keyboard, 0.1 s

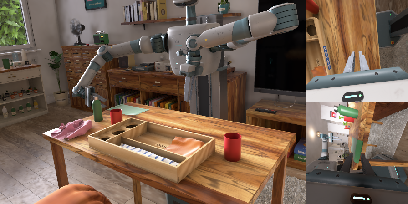R -343 446 1566, 76 20 -62, -16 98 13, 33. L 145 330 1162, -14 98 10, 64 1 77, 16. Base. Camera 460, -2 28 96, 100 6 0

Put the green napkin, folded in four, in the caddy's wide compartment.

R> d5 f4 s2 k1 l2 z17
